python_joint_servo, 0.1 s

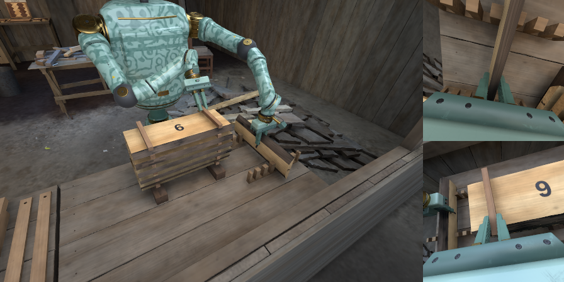R joints 55 -3 -71 105 70 -149 138, 436 63 263, 65 -3 -76, -5 -100 0, 15. L joints 84 27 -116 49 124 -71 -143, 575 296 92, 0 0 -100, -5 -100 0, 20. Torso joints 419. Base. Camera 1082 -316 671, -66 44 -61, 53 85 3
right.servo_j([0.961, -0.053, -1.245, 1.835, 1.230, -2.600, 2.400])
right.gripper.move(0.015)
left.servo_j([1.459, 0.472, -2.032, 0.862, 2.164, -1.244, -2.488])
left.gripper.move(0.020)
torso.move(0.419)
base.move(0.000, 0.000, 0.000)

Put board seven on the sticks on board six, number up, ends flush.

right.servo_j([0.961, -0.040, -1.261, 1.833, 1.201, -2.554, 2.380])
right.gripper.move(0.000)
left.servo_j([1.456, 0.472, -2.028, 0.858, 2.166, -1.241, -2.498])
left.gripper.move(0.000)
